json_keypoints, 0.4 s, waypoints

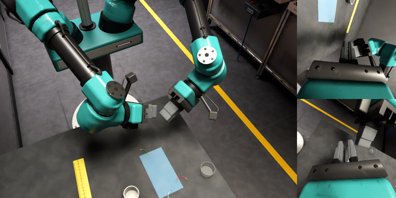R 736 -45 986, -1 86 -50, 80 31 51, 13. L 777 -11 992, 11 -86 -50, 7 -49 87, 0. Camera 1151 -277 1607, -57 31 -76, 48 88 0
{"right": {"points": [737.9, -148.2, 1046.6, 723.1, -49.8, 977.6, 749.1, -39.6, 994.4]}, "left": {"points": [763.3, 92.2, 1051.3, 777.2, -16.0, 1000.3, 775.9, -6.0, 982.7]}}

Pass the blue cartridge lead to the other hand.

{"right": {"points": [737.0, -154.9, 1054.2, 719.0, -59.9, 980.2, 752.1, -46.3, 1001.3]}, "left": {"points": [763.9, 93.1, 1061.6, 784.4, -7.9, 999.4, 778.5, 2.9, 983.3]}}
